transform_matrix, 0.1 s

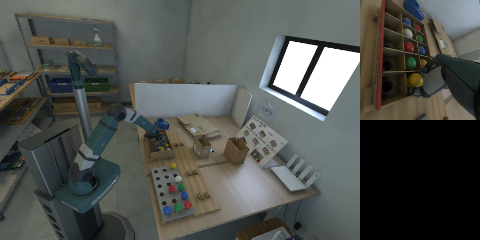R 244 551 850, 14 -13 -98, 9 99 -12, 26, tips 15 18 124, 15 74 126, 7 45 63. Base. Camera 692 -426 1761, -27 82 -51, 93 37 10
matrix: -0.986 0.091 0.143 0.244 0.073 0.989 -0.128 0.551 -0.153 -0.116 -0.981 0.850; gripper: 0.026; thumb: 0.015 0.018 0.124; index: 0.015 0.074 0.126; middle: 0.007 0.045 0.063
base: 0.000 0.000 0.000

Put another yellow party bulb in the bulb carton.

matrix: -0.986 0.090 0.142 0.244 0.072 0.989 -0.127 0.551 -0.152 -0.115 -0.982 0.853; gripper: 0.030; thumb: 0.015 0.016 0.124; index: 0.015 0.076 0.125; middle: 0.007 0.045 0.062
